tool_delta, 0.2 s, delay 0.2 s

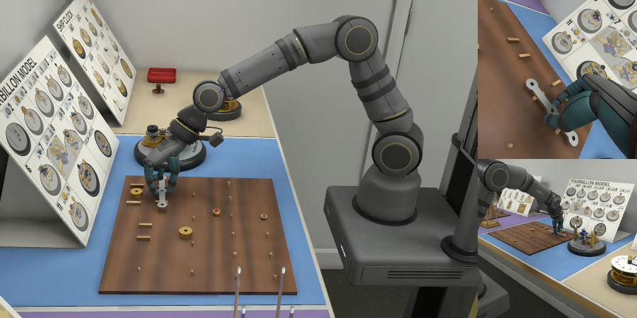R -122 601 962, 4 100 -8, -93 0 -37, 7, tips 13 25 104, 13 53 105, 5 36 59. Base. Camera 1477, 3 47 88, 100 -6 0

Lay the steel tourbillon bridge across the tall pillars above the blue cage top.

R491493437499500503493t501508498i501493498m500500496 B500500500
